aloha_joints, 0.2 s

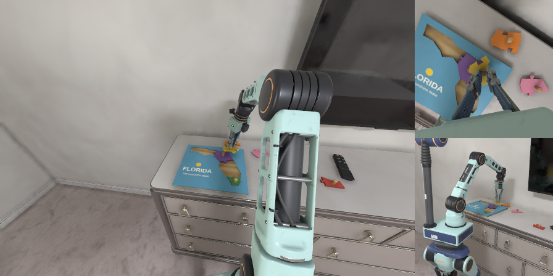R joints 19 30 6 85 6 57 -46, 601 -109 89, 17 10 -98, 49 -87 0, 14. Torso joints 347. Base. Camera 7 122 563, 81 -13 -57, -15 -99 0
[0.327, 0.524, 0.102, 1.482, 0.101, 1.000, -0.806, 0.10, 0.347, 0.000, 0.000, 0.000]

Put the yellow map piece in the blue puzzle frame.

[0.269, 0.563, 0.164, 1.424, 0.080, 1.036, -0.886, 0.00, 0.347, 0.000, 0.000, 0.000]
